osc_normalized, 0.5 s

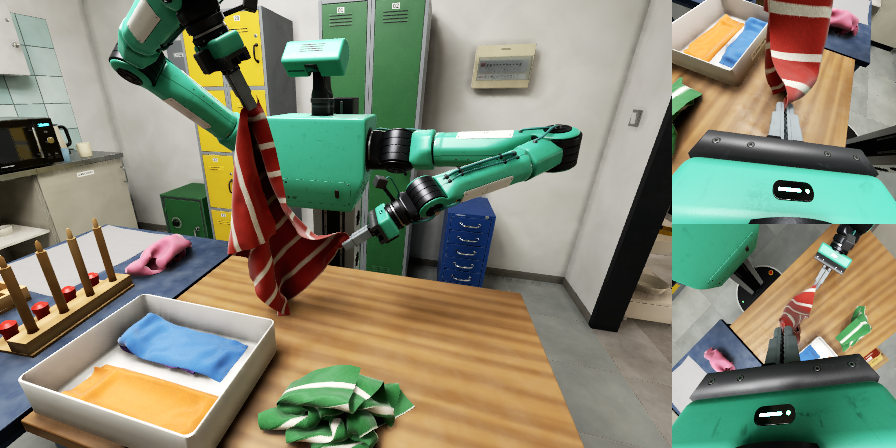R 475 -16 501, -37 25 -89, 56 83 0, 3. L 418 178 187, 21 -80 -56, -97 -23 -3, 2. Base. Camera 1081 338 516, -89 -25 -38, -27 96 0

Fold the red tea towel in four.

[0.043, -0.074, -0.097, 0.037, -0.023, -0.364, 0.90, 0.094, 0.294, 0.288, 0.259, -0.020, -0.074, 1.00, 0.000, 0.000, 0.000]
